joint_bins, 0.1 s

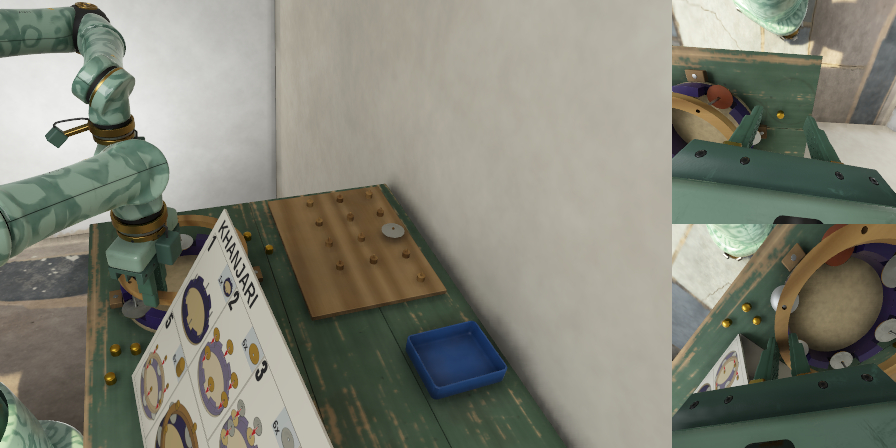R joints 100 -4 -106 71 -109 90 -128, 482 68 84, 0 0 -100, 9 100 0, 15. L joints 68 67 -69 133 116 -114 117, 350 272 91, -1 -1 -100, -27 96 -1, 58. Torso joints 331. Base. Camera 781 -471 676, -6 78 -62, 99 13 6

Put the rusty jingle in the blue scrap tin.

136 129 131 130 131 135 133 0 128 124 128 126 128 126 118 135 128 128 128 128
